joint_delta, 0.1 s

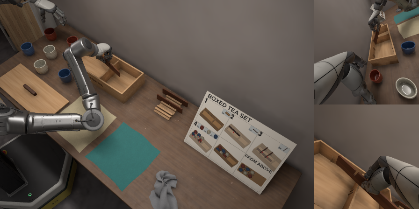R joints 60 46 -32 117 50 -99 50, 672 -177 150, 7 0 -100, 98 18 7, 0, tips 17 42 133, 21 59 135, 4 56 134, -11 46 60. L joints 72 74 -41 117 98 -73 12, 600 221 202, 0 0 -100, -64 77 0, 104, tips 9 10 133, 25 -112 135, 6 -113 135, -11 -113 131. Torso joints 535. Base. Camera 181 -1182 1300, 36 43 -83, 75 -66 -2

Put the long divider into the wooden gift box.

R523472466507485488540500t500536481i500480490m500484490r500500500 L504503493501501505501500
